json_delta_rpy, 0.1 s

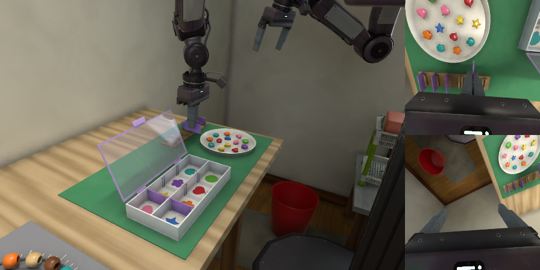R 377 -73 1066, 26 -4 -97, 25 97 2, 110. L 457 230 853, 3 0 -100, -14 99 0, 1. Camera -19 819 1169, 54 -73 -42, -79 -61 3

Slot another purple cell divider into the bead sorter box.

{"left": {"position": {"x": -20.9, "y": 8.7, "z": 1.0}, "rotation": {"roll": 0.2, "pitch": -0.2, "yaw": 0.0}, "grip": 0.00}}
